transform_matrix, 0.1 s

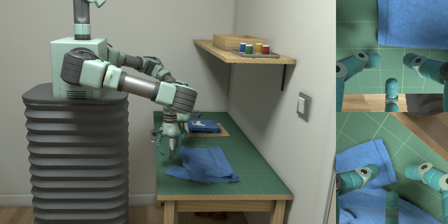R 381 31 83, 0 -1 -100, -12 99 -1, 37, tips 0 -27 147, 23 13 147, -23 13 147. L 453 256 80, 0 -1 -100, 49 -87 1, 33, tips 0 24 147, 21 -12 147, -21 -13 146. Base. Camera 277 -1345 672, 6 96 -28, 100 -6 3
right matrix: -0.993 -0.117 0.003 0.381 -0.117 0.993 -0.005 0.031 -0.002 -0.006 -1.000 0.083; gripper: 0.037; thumb: 0.000 -0.027 0.147; index: 0.023 0.013 0.147; middle: -0.023 0.013 0.147
left matrix: 0.870 0.493 0.004 0.453 0.493 -0.870 -0.005 0.256 0.001 0.007 -1.000 0.080; gripper: 0.033; thumb: 0.000 0.024 0.147; index: 0.021 -0.012 0.147; middle: -0.021 -0.013 0.146
base: 0.000 0.000 0.000

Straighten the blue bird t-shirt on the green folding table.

right matrix: -0.950 -0.313 0.003 0.382 -0.313 0.950 -0.006 0.030 -0.001 -0.006 -1.000 0.082; index: 0.023 0.014 0.147; middle: -0.024 0.013 0.147
left matrix: 0.872 0.489 0.004 0.453 0.489 -0.872 -0.006 0.254 0.000 0.007 -1.000 0.077; thumb: 0.000 0.024 0.146; index: 0.022 -0.013 0.147; middle: -0.021 -0.013 0.147
